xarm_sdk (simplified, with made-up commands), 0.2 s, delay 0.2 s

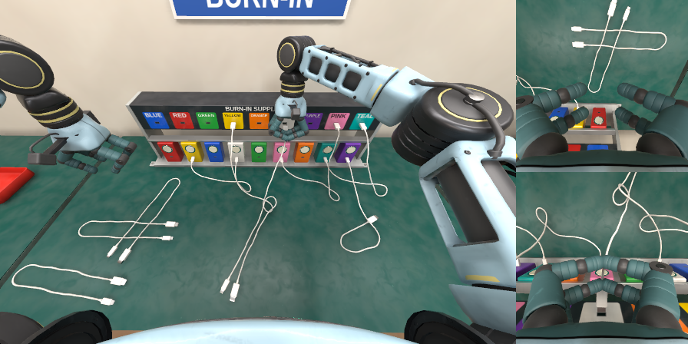R 545 -87 176, -19 0 -98, -1 100 0, 0, tips 19 -4 107, 19 5 108, -19 5 110, -19 -4 110. L 399 346 211, 0 0 -100, -1 100 0, 34, tips 19 25 110, 19 -25 109, -19 -25 109, -19 25 110. Base. Head 0 50. Camera 130 1 521, 64 0 -77, 0 -100 0
right.set_servo_cartesian([544.9, -86.6, 175.7, -179.9, -10.7, -179.6])
right.set_gripper_position(0)
right.move_thumb(18.6, -3.7, 107.4)
right.move_index(18.6, 5.1, 108.3)
right.move_middle(-18.6, 5.1, 110.1)
right.move_ring(-18.6, -4.5, 110.1)
left.set_servo_cartesian([399.3, 346.4, 211.2, 180.0, 0.1, -179.6])
left.set_gripper_position(257)
left.move_thumb(18.6, 25.0, 109.6)
left.move_index(18.6, -24.9, 109.5)
left.move_middle(-18.6, -25.2, 109.4)
left.move_ring(-18.6, 25.2, 109.5)
base.move(0.0, 0.0, 0.0)
head.move(0.0, 50.1)

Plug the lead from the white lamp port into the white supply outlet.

right.set_servo_cartesian([541.9, -86.5, 175.7, -180.0, -11.0, -179.6])
right.move_thumb(18.6, 10.1, 94.6)
right.move_index(18.6, -15.8, 85.3)
right.move_middle(-18.6, -15.8, 85.0)
right.move_ring(-18.6, 16.3, 84.3)
left.set_servo_cartesian([400.3, 346.7, 210.7, 179.9, 0.0, -179.6])
left.set_gripper_position(258)
left.move_thumb(18.6, 24.9, 109.9)
left.move_index(18.6, -25.4, 109.9)
left.move_middle(-18.6, -25.5, 109.4)
left.move_ring(-18.6, 25.5, 109.5)
base.move(-0.4, 0.0, 0.0)
head.move(0.0, 50.0)
